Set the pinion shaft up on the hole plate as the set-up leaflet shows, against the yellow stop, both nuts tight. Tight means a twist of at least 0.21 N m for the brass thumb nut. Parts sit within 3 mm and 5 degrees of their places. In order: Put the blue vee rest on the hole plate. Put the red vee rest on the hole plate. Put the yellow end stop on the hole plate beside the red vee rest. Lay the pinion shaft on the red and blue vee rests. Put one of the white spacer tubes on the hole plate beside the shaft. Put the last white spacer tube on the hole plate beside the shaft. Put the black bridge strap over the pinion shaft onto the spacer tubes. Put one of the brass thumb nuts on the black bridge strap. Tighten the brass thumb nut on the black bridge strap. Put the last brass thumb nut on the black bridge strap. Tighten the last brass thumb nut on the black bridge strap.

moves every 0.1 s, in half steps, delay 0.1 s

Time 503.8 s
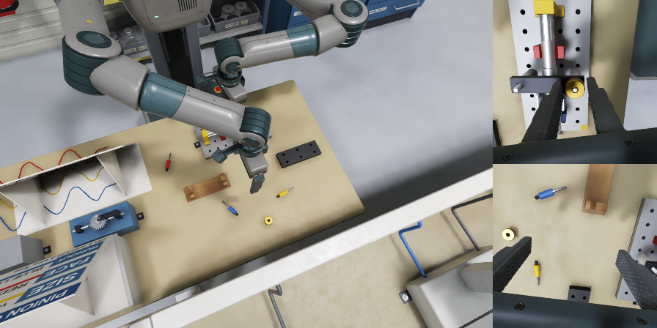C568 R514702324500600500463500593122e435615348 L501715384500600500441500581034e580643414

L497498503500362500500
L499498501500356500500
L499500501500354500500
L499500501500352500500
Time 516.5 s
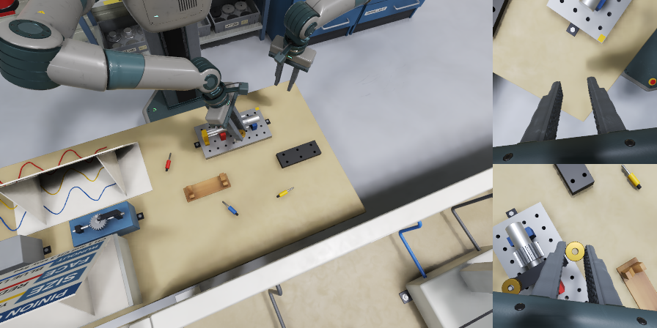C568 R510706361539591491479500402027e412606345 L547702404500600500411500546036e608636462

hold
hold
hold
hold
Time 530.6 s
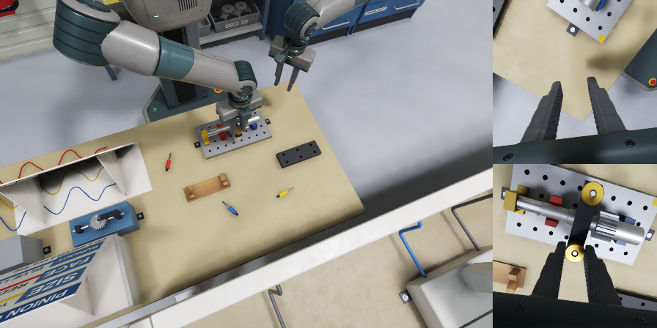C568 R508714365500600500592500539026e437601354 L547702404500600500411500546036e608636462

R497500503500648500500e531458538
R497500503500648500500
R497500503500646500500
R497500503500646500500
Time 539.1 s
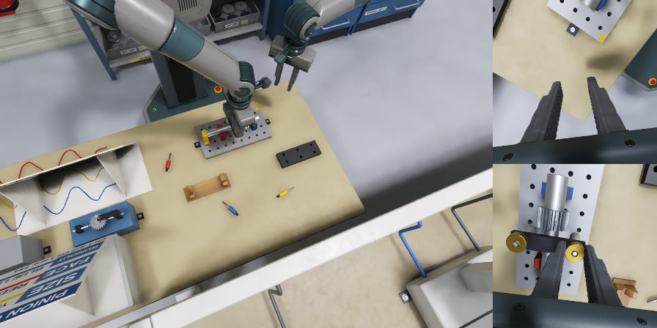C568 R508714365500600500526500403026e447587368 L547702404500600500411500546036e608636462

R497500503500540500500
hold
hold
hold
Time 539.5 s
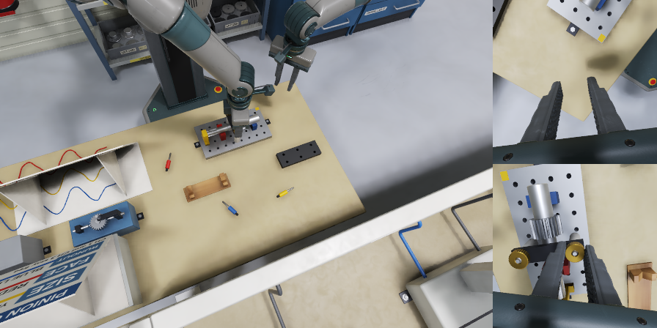C568 R508714365500600500508500400026e451584373 L547702404500600500411500546036e608636461

hold
R497500503500498500515
R497500503500498500509
hold
hold
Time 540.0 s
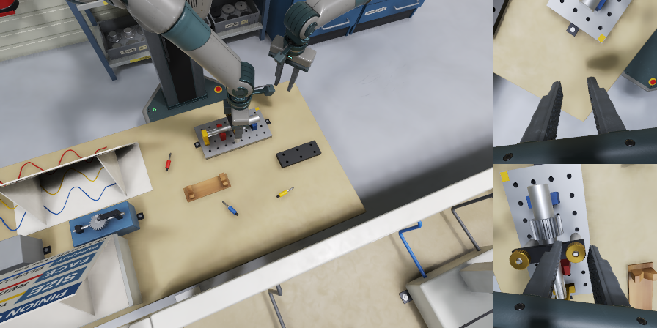C568 R509715365500600500509500400035e451584373 L547702404500600500411500546036e608636462

R497498500500478500500
R497498500500436500500
R497498500500394500500
R497498500500368500500
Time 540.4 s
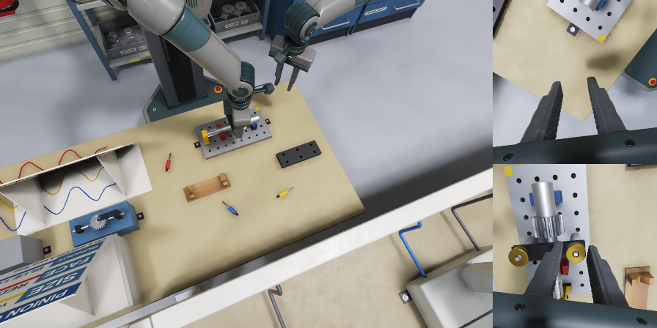C568 R509715365500600500528500404035e449586370 L547702404500600500411500546036e608636461

R497498500500356500500e455560430
R497498500500354500500e452568428
R499498499500354500500
R499498499499354499500
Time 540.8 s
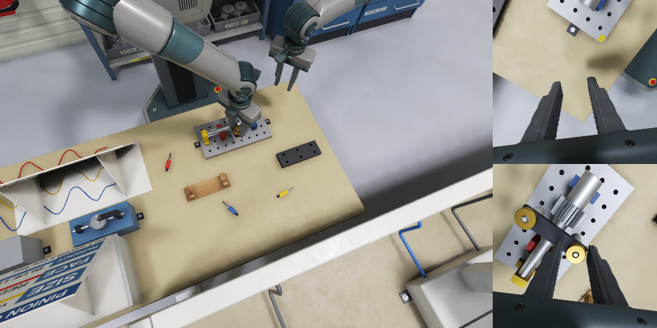C568 R508714365499600500588501453035e441595359 L547702404500600500411500546036e608636462

R499498501500354497500
R499498501501354499500
R497498500500352500500
R497498500500352500500
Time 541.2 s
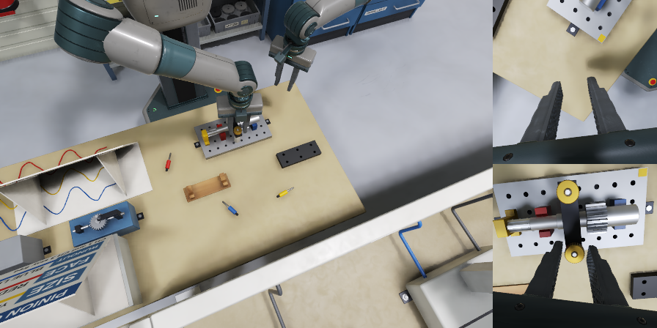C568 R508714365500600500594500533035e436603353 L547702404500600500411500546036e608636462

R497498500500352500500e483542477
R497498500500354500500
R499500501500354500500
R497498500501354499500
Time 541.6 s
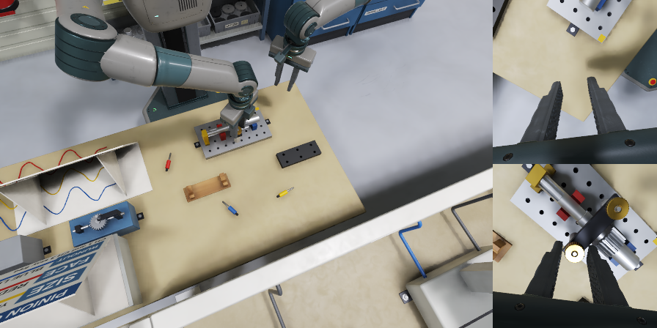C568 R508714365499600500539501592035e434610349 L547702404500600500411500546036e608636462

R497498500501352499500e488536484
R497498500501352499500
R497500503500352500500
R497498503500354500500
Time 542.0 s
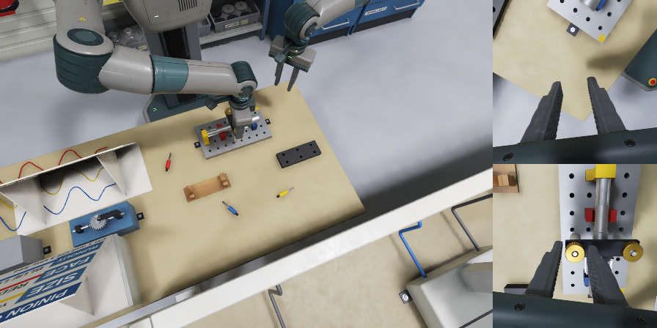C568 R508714365500600500458500591035e431615347 L547702404500600500411500546036e608636462

R499498501500354500500e495530490
R497498500500352500500
R499498501500352500500
R499500501500352500500
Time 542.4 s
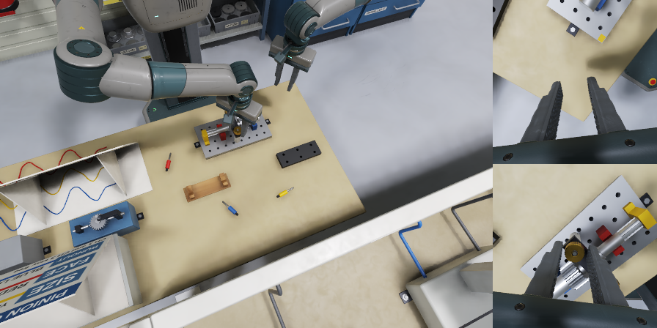C568 R509714365500600500405500530035e430620345 L547702404500600500411500546036e608636462

R497500500500354500500e495524493
R497498500500354500500
R496498502500352500500
R497498503500352500500
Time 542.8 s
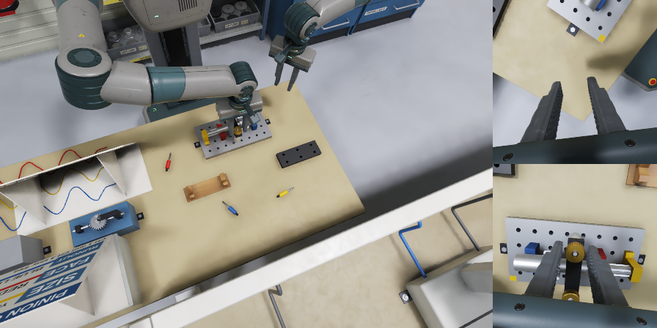C568 R508715365500600500414500450035e429623344 L547702404500600500411500546036e608636462

R497498503500374500500e498520496
R497500500500418500500
R497498500500458500500
hold
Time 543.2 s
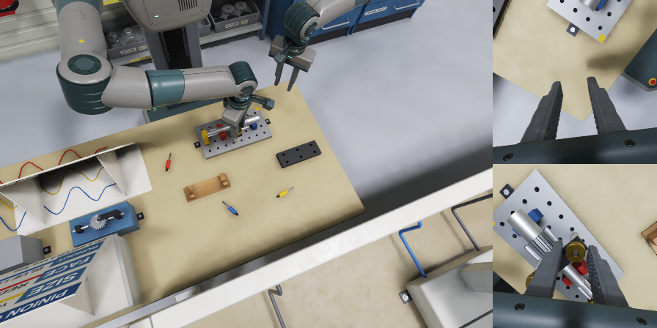C568 R508715365500600500461500408035e429626344 L547702404500600500411500546036e608636462

R499498501500496500465
hold
R499498501
hold
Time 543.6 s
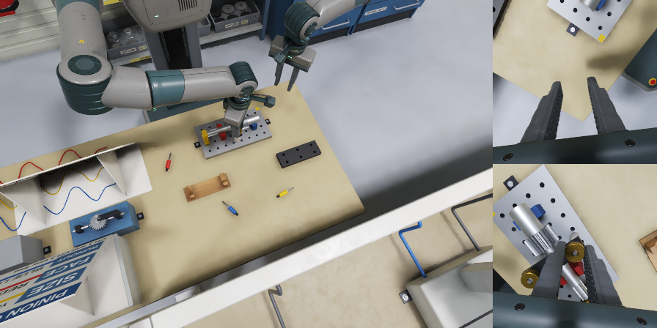C568 R508715365500600500465500406026e429626344 L547702404500600500411500546036e608636462

R499498501500522500500
R499498501499564499500
R499498501499606499500e504486504
R499498501499632499500
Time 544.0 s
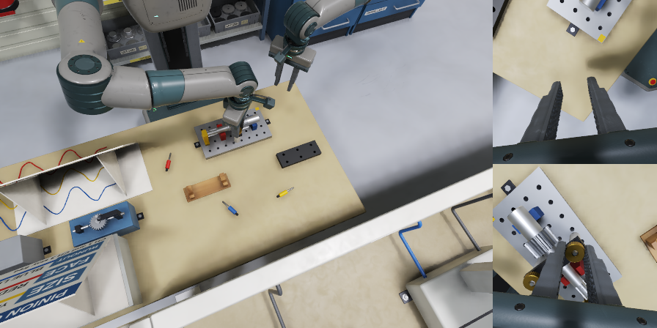C568 R508715365500600500447500415026e429625344 L547702404500600500411500546036e608636462

R499498501500642500500
R499498501500646500500e507480507
R499498501500646500500
R497498500500646500500
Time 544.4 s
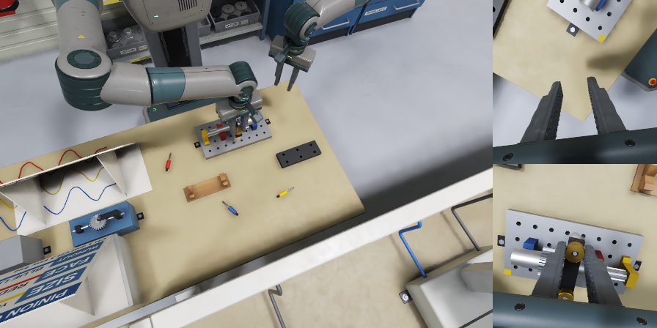C568 R508715365500600500402500478026e430621345 L547702404500600500411500546036e608636462

R497498500500646500500e509478508
R497498500500648500500
R497498500500648500500
R497498500499648501500
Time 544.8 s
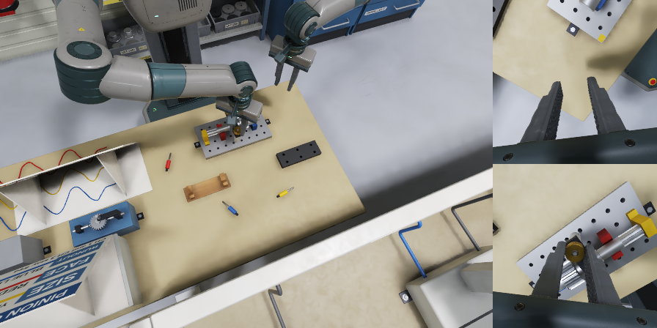C568 R509715365500600500418500557026e431617346 L547702404500600500411500546036e608636462

R497498500499648501500e515472513
R496498502500648500500
R496498502500646500500
R496498502500646500500e515470516
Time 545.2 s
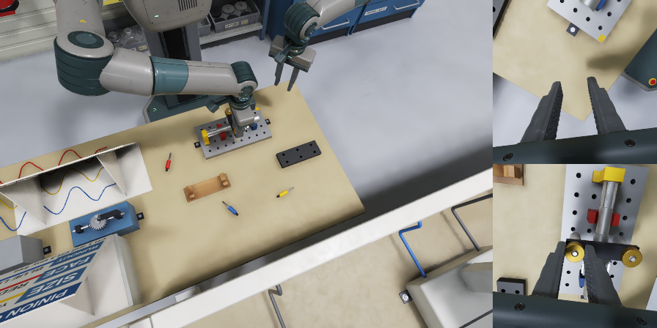C568 R509715365500600500487500599026e432612348 L547702404500600500411500546036e608636462

R496498502500646500500
R496498502500648500500
R497498503500648500500
R497498503500648500500e524464524
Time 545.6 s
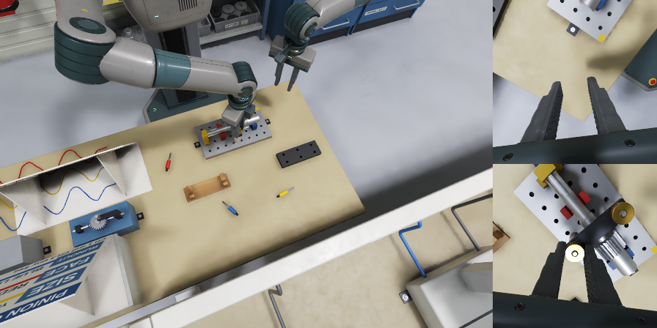C568 R509715365500600500564500577026e435607351 L547702404500600500411500546036e608636462

R497498503500646500500
R497498503500646500500
R497498503500646500500
R497498503500648500500
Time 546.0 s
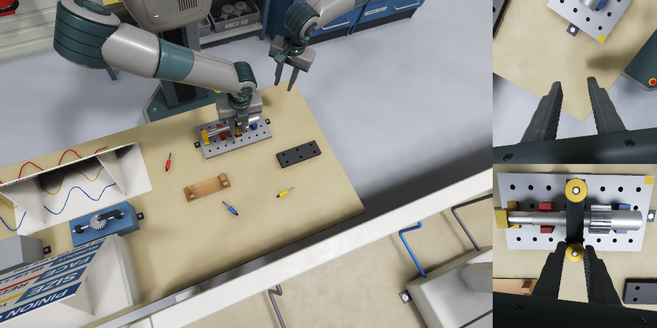C568 R508715365500600500600500504026e438600355 L547702404500600500411500546036e608636462

R497498503500648500500e535460539
R497500503500648500500
R497500503500640500500
R497500503500624500500
